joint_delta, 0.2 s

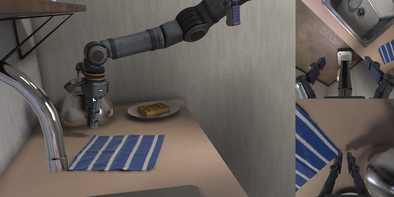R joints 20 52 50 42 -74 -20, 447 -675 48, 8 -17 -98, -18 -97 16, 14. L joints 80 -23 35 -4 -116 21, 631 -16 358, 0 0 -100, 0 -100 0, 106. Torso joints 881. Camera 1095 157 394, -72 -64 -26, -65 76 -8

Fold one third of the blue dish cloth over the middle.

R406543593620472706514 L496499508498496499500
